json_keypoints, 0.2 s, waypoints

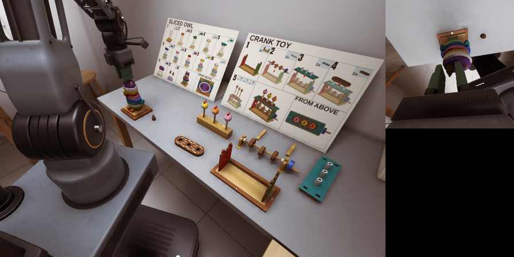R 438 130 909, 0 0 -100, -44 -90 0, 24. Base. Camera -122 -317 1227, 71 23 -67, 29 -96 -2
{"arm": {"points": [437.7, 130.6, 1028.7, 447.4, 149.7, 908.6, 428.1, 110.4, 908.8]}, "base": [0.0, 0.0, 0.000]}

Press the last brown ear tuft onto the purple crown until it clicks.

{"arm": {"points": [430.3, 111.7, 1054.6, 441.5, 134.0, 934.5, 419.1, 88.4, 934.7]}, "base": [0.1, 0.0, 0.000]}
